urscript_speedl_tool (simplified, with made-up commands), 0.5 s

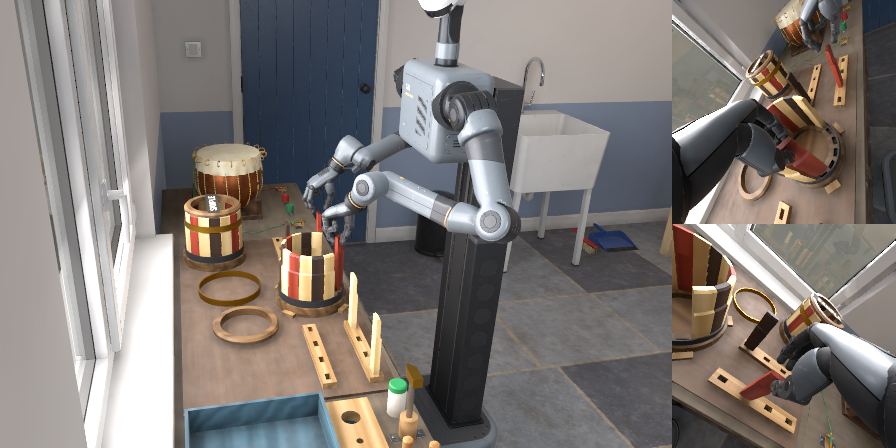R -30 772 1924, 0 100 -1, -96 0 -27, 26, tips 17 25 123, 25 68 124, 6 68 124, -13 40 66. L 31 746 1620, -2 100 1, 81 2 -58, 5, tips 17 -34 123, 25 -58 123, 6 -55 125, -14 -43 56. Base. Camera 980, 1 40 92, 100 -3 0

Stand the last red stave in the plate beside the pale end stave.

right: speedl(in_tool([-0.005, -0.001, 0.005, 0.01, 0.01, 0.04]), a=5)
right: rq_move(184)
right: set_thumb([0.000, 0.000, 0.000])
right: set_index([0.000, 0.000, 0.000])
right: set_middle([0.000, 0.000, 0.000])
right: set_ring([0.000, 0.000, 0.000])
left: speedl(in_tool([0.000, 0.000, 0.000, 0.00, 0.00, 0.00]), a=5)
left: rq_move(255)
left: set_thumb([0.000, 0.000, 0.000])
left: set_index([0.000, 0.000, 0.000])
left: set_middle([0.000, 0.000, 0.000])
left: set_ring([0.000, 0.000, 0.000])
set_base([0.000, 0.000, 0.000])
